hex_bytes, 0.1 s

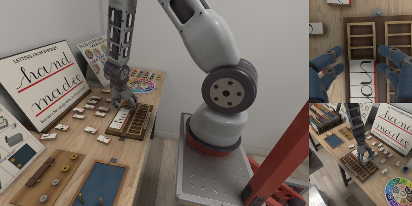R -110 469 695, 7 91 40, 99 0 -17, 62, tips 18 -39 147, 18 39 147, -18 40 146, -18 -40 147. Base. Camera 521, 5 54 84, 100 -9 0

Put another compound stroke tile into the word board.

8167307CE803827801818800800800800800800800800800800800800800800800
